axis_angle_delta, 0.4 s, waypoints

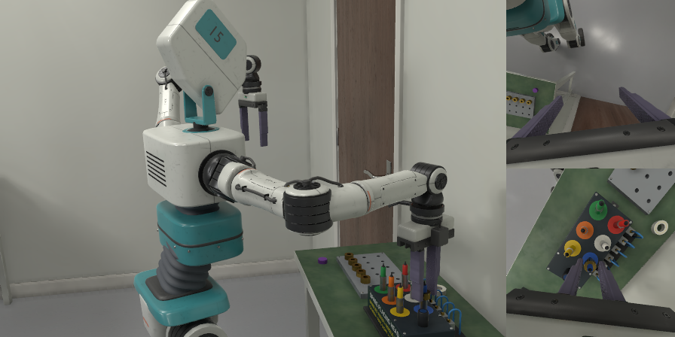R 358 -543 112, 0 0 -100, 100 10 0, 35. L 360 255 343, 0 0 -100, 0 100 0, 128. Base. Camera -417 -1294 652, 43 87 -23, 89 -45 -5

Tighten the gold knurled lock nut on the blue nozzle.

right position: 0.0 0.0 -0.1; rotation: 0.00 0.00 1.00 51.2
left position: 0.0 0.0 0.0
base: 0.0 0.0 0.0
